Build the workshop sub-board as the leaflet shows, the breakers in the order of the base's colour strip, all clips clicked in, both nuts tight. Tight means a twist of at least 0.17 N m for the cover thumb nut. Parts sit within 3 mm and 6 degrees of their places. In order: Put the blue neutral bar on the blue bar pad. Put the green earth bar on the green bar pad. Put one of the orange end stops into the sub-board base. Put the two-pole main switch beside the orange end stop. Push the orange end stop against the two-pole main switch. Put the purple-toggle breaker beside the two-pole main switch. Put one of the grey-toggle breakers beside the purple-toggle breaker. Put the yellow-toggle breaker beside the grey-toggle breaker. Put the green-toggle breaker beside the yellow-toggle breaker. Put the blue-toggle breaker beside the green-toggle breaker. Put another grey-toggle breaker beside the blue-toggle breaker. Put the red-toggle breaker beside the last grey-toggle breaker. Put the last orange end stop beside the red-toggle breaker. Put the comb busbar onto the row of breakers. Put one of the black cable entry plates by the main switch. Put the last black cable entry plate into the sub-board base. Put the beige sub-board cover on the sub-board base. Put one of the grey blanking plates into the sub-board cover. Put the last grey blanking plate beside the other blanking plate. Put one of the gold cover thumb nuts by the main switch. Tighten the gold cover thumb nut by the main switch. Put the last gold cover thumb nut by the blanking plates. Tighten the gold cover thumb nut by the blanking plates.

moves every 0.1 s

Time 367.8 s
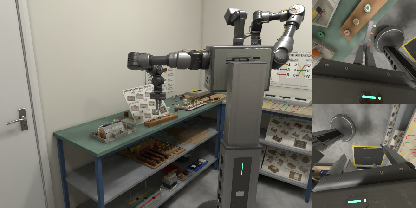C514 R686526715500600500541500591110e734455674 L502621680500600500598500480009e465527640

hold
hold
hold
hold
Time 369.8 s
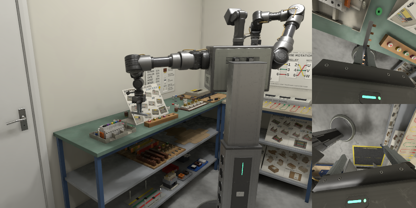C514 R686526715500600500541500591110e734455673 L466621658501600500545500589009e466528603

L459500475500458501500
L460500475499458501500
L460500475499458500500
L460500475500457500500
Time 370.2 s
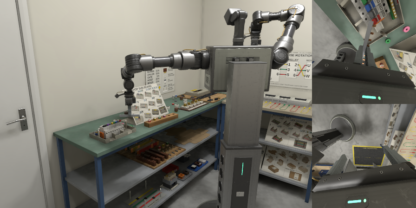C514 R686526715500600500541500591110e734455673 L450622648501600500489500599009e468527597

L459500475500458501500
L460499476500459501500
L465499479500464500500
L472500483500470500500
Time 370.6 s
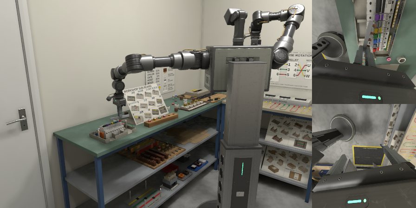C514 R686526715500600500541500591110e734455673 L435621639501600500438500578009e468527595

L480500488499479501500
L487499492499487501500
L494499496500494501500
hold
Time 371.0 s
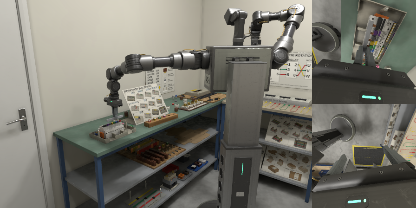C514 R686526715500600500541500591110e734455673 L428621635500600500423500563009e468527596

L501500500500500500500
hold
hold
hold
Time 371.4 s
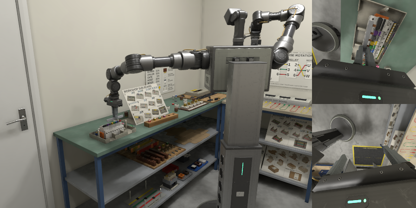C514 R686526715500600500541500591110e734455673 L429622635500600500423500563009e468528596

L504503498
L508508496
L513518493500501500500
L515526493
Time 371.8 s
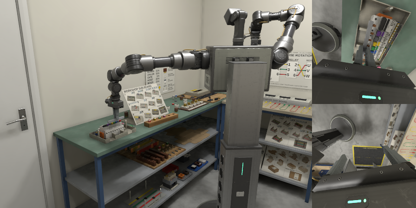C514 R686526715500600500541500591110e734455673 L431625634500600500423500564009e469528595

L511532495e501512499
L504532498
L500528501
L500522500
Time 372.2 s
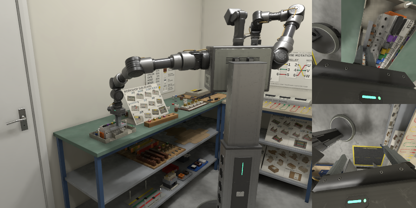C514 R686526715500600500541500591110e734455673 L434637633500600500423500564009e468532597

L500515500
L500510499
hold
L501502500
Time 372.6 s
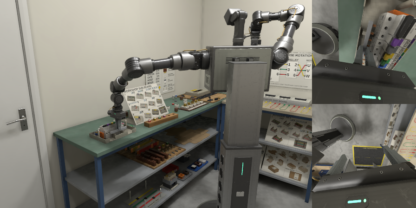C514 R686526715500600500541500591110e734455673 L434642633500600500423500564009e468534599

hold
L500500500
hold
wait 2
L500501500
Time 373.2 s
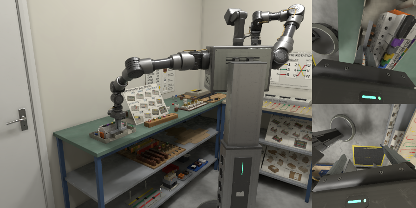C514 R686526715500600500541500591110e734455673 L434642633500600500423500564009e468534599

L499503500
L498504500
L498504499500500500510
L499503500500500500508
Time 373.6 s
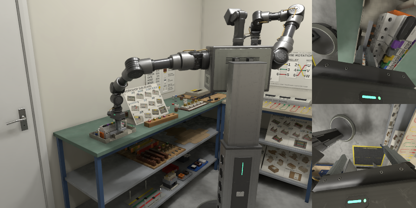C514 R686526715500600500541500591110e734455673 L433644633500600500423500564014e467534600

L500501500
hold
hold
hold
L502494499
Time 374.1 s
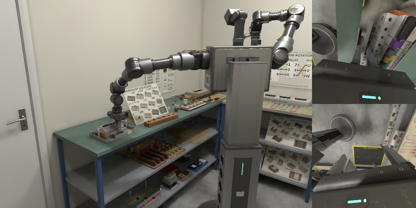C514 R686526715500600500541500591110e734455673 L433644633500600500423500564017e467534601

L504490496
L511491489
L516498485
L514509487
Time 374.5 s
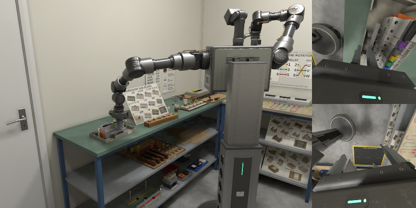C514 R686526715500600500541500591110e734455673 L437642629500600500423500564017e469533594

L507517494
L498515502e499508507
L493508506
L491502508
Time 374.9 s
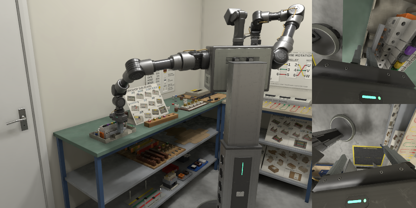C514 R686526715500600500541500591110e734455673 L437647629500600500423500564017e469535596

L492500506
L493499505
L495500505
hold
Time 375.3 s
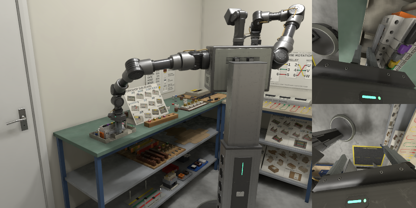C514 R686526715500600500541500591110e734455673 L434647631500600500423500564017e468535600

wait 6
L499500500
hold
hold
hold
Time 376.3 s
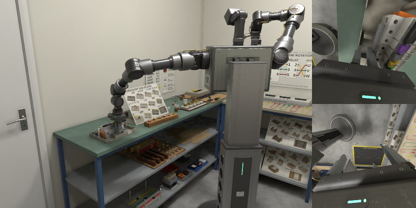C514 R686526715500600500541500591110e734455673 L434647631500600500423500564016e468535600

L502495499
L505487497
L505470496
L504456498500501500513
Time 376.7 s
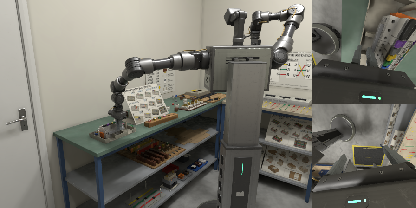C514 R686526715500600500541500591110e734455674 L435642631500600500423500564017e469533596

L508450506500504500500e506485480
L517455516500509500500
L528472529500516500500
L537489538500522499500
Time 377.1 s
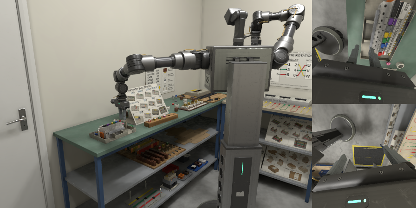C514 R686526715500600500541500591110e734455673 L443624638499600500434499575030e470528590

L542499544500525499500
L543501544500525499500
L544500544500525500500e491504531
L544500543500525500500
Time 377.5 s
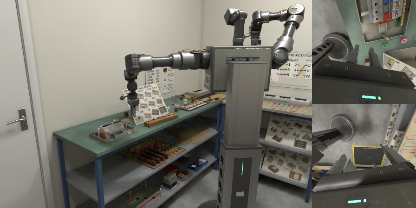C514 R686526715500600500541500591110e734455674 L460624655500600500463500593030e467528600

L544499543500526500500
L543500543500525499500
L543500544500525499500
L542500544500525500500
